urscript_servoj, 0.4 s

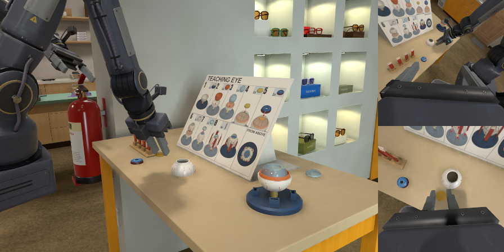R joints -3 26 -29 133 132 12 17, 407 -290 858, 47 7 -88, 14 -99 0, 27. L joints -9 12 -3 118 46 55 90, 370 31 1072, 1 -82 -57, -92 -23 32, 110. Torso joints 514. Base. Camera -157 -869 1103, 75 63 -22, 63 -77 -3
servoj([-0.0492, 0.4529, -0.5119, 2.3169, 2.2965, 0.2121, 0.2935]) # right
rq_move(193) # right
servoj([-0.1545, 0.2051, -0.0542, 2.0657, 0.7976, 0.9588, 1.5723]) # left
rq_move(0) # left
set_torso([0.514])
set_base([0.000, 0.000, 0.0000])

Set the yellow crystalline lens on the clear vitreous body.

servoj([0.2968, 0.3611, -0.2732, 2.1508, 2.1839, 0.0039, 0.5099]) # right
rq_move(200) # right
servoj([-0.1551, 0.2053, -0.0542, 2.0652, 0.7970, 0.9579, 1.5735]) # left
